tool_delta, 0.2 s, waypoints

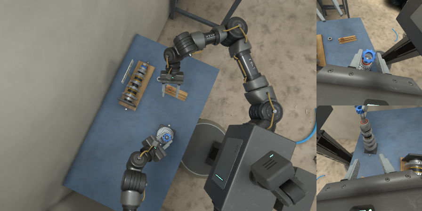R 60 951 162, -6 64 -76, -100 0 7, 58. L 40 924 -56, 62 65 44, 58 0 -81, 39. Camera 1231, 0 99 11, 100 0 0

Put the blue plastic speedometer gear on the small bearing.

R501500500500500500500 L499500500500500500490
